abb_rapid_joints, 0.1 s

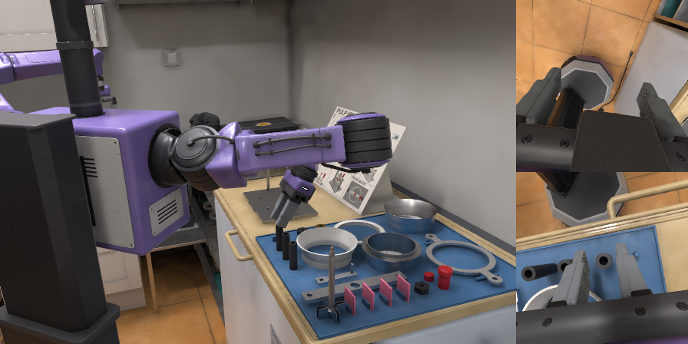R joints 133 78 32 118 94 92 -129, 354 -285 96, -31 39 -86, 78 62 0, 34. L joints 158 60 32 99 82 112 -148, 470 380 292, 0 0 -100, 70 -71 0, 94. Torso joints 688. Base. Camera -587 -645 567, 87 38 -32, 39 -92 -5
T_ROB_R: MoveAbsJ [133.3,78.4,32.3,117.7,93.7,92.2,-129.0], vmax, fine, tool0;
T_ROB_R: g_MoveTo 33.7;
T_ROB_L: MoveAbsJ [157.9,59.9,31.7,99.3,81.8,111.6,-147.9], vmax, fine, tool0;
T_ROB_L: g_MoveTo 94.0;
Set_torso [687.8];
Set_base [0.0,0.0,0.0];

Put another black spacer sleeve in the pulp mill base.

T_ROB_R: MoveAbsJ [129.4,76.9,31.8,116.7,94.9,86.8,-128.7], vmax, fine, tool0;
